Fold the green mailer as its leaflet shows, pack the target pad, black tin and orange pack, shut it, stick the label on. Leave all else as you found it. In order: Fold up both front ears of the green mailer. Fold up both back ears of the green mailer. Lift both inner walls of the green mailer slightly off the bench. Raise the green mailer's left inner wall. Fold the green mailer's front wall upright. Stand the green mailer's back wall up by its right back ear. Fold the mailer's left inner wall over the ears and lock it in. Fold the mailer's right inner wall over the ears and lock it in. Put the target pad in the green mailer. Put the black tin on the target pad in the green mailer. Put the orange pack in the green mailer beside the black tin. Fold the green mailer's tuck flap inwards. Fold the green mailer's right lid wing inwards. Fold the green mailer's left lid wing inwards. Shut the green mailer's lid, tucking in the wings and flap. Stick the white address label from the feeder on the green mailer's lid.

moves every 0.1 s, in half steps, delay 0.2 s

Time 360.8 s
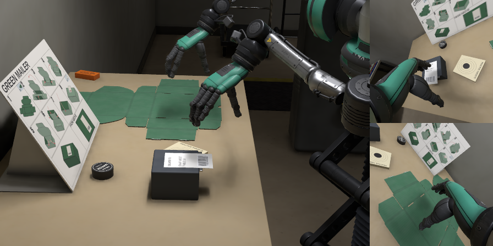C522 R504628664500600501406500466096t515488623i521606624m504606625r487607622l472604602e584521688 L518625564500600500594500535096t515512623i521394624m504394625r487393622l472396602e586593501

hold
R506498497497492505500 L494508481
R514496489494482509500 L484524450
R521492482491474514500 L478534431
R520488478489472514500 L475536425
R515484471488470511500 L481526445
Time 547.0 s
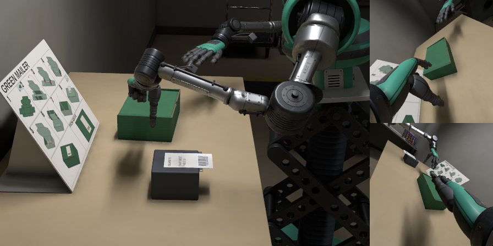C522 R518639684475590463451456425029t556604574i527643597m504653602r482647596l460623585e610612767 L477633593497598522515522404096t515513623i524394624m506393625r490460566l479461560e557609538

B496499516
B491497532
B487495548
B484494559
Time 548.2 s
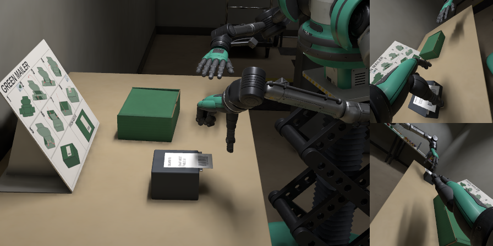C522 R527639654490590457482456412029t556604574i527643597m504653602r482647596l460623585e581612765 L521633555489597519549522416096t515513623i524394624m506393625r490460566l479461560e615609532

hold
hold
hold
hold
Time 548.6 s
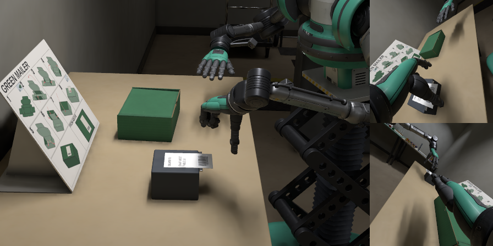C522 R526639654490590457482456412029t556604574i527643597m504653602r482647596l460623585e581612765 L521633554489598519549522416096t515513623i524394624m506393625r490460566l479461560e615609532

hold
L500500500500498502500t500499500i500502501m500501500
L503506495505486507500t500494501i500509501m500507500
L507512493509474515500t500489501i500514501m500512500
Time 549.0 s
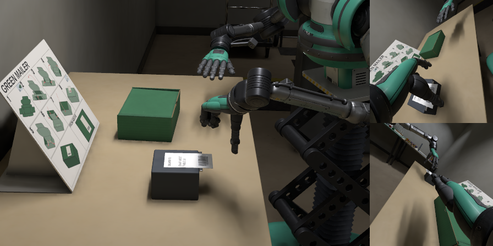C522 R526639654490590457482456412029t556604574i527643597m504653602r482647596l460623585e581612765 L521633554489597519550522416096t515512623i524395624m506394625r490460566l479461560e616609532

L508514490510468518500t500485501i500512500m500512500
L508514490510468518500t500486500i500510499m500512500
L509516492512468518500t500487500i500511500m500512500
L509516492512468518500t500486500i500512500m500512500
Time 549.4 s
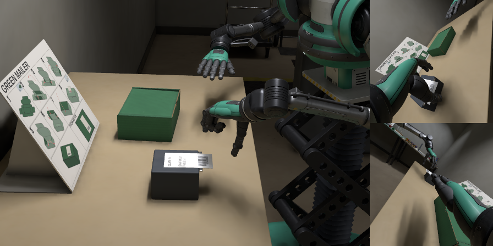C522 R526639654490590457482456412029t556604574i527643597m504653602r482647596l460623585e581612765 L522636552472594522563535431072t515496624i524411625m506408625r490460566l479461560e629614536

L508516490510468518500t500494500i500505500m500512500
L509516492510468518500t500496500i500505500m500505500
L507516493510466518500t500497500i500504500m500505500
L507516493510466518500m500502500
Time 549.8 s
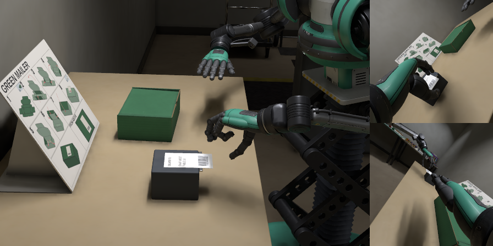C522 R526639654490590457482456412029t556604574i527643597m504653602r482647596l460623585e581612765 L523639551454587521572549451049t515485624i524421625m506422625r490460566l479461560e640623546

L507516493510468518500t500497500m500502500
L507516493510468518500t500488498i500506499m500506498r500500498l500499498
L507516493510468518500t500498500i500501500m500501500r501500500l500499500
L507516495510468518500t500502500i500499500r500500501
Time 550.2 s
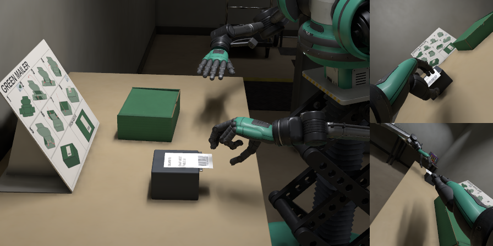C522 R526639654490590457482456412029t556604574i527643597m504653602r482647596l460623585e581612765 L524642549438578513573563474038t515480624i523426625m506426625r490460566l479461559e648630560

L507516495510468518500m500497501r500500501
L505514495510470518500
L504510497506482511500i500499500l500501500
L502504500503494504500
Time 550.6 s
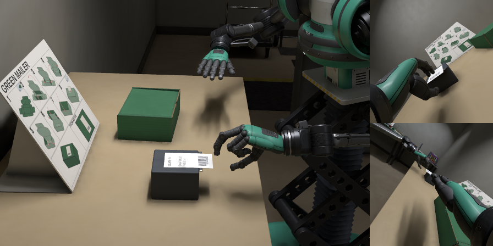C522 R526639654490590457482456412029t556604574i527643597m504653602r482647596l460623585e581612765 L524645547426567503567574496041t515481624i524425625m506425625r490460566l478460560e652636576

hold
hold
L486500501501500504500t500496500i500504500m500505500
L470502502500500510500
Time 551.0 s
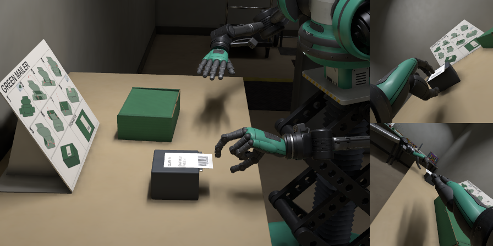C522 R526639654490590457482456412029t556604574i527643597m504653602r482647596l460623585e581612765 L525646547425566501566575498042t515481624i524425625m506425625r490460566l478461560e652637578

L464502503500500512500t500496500i500504500m500505500
L466502503500500512500t500497500i500504500m500505500
L468502502500500512500t500497500i500504500m500505500e465514509
L470502502500500512500t500497500i500504500m500505500e471510500
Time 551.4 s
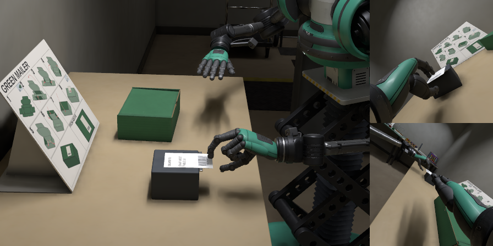C522 R526639654490590457482456412029t556604574i527643597m504653602r482647596l460623585e581612765 L518646547421561502561579499032t515477624i524429625m506430625r490460566l478461560e647640581

L482502500t500497500i500504500m500505500e483504497
L494500499t499497500i500504500m500505500e494502499
Lt499497500i500504500m500505500
Lt500496500i500504500m500505500
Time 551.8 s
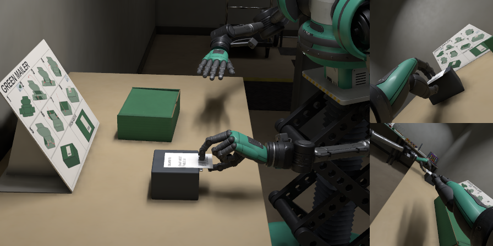C522 R526639654490590457482456412029t556604574i527643597m504653602r482647596l460623585e581612765 L513646547417555502555583499022t515473624i524435625m506438625r490460566l478461560e641642582

Lt500496500i500504500m500505500
Lt500496500i500504500m500505500
Lt500496500i500505500m500505500
Lt500496500i500505500m500500499
